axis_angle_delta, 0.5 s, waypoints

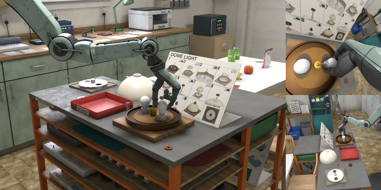R 677 -205 114, -26 4 -97, 95 -17 -26, 21, tips 20 28 148, 20 84 150, 9 52 82, -13 48 74. Base. Camera 148 -1456 606, 32 90 -31, 94 -33 -1

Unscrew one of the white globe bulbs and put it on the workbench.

position: -0.1 0.2 0.0; rotation: 0.01 0.01 1.00 37.6; gripper: 0.6; thumb: 0.1 1.2 -0.2; index: 0.2 -1.2 -0.2; middle: 0.0 0.1 -0.5; ring: 0.0 0.2 -0.5
base: 0.0 0.0 0.0
